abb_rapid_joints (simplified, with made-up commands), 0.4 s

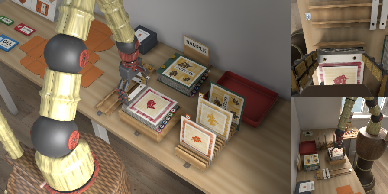R joints -17 41 2 120 0 18 -72, 510 143 897, 0 0 -100, 100 -2 0, 119. Torso joints 319. Base. Camera -253 -620 2075, 49 45 -75, 61 -79 -8
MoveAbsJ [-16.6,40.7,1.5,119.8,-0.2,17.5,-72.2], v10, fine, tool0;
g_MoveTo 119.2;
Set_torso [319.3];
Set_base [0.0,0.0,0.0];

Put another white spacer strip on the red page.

MoveAbsJ [-16.6,41.7,1.9,119.2,-0.3,16.8,-72.1], v20, fine, tool0;
g_MoveTo 109.4;
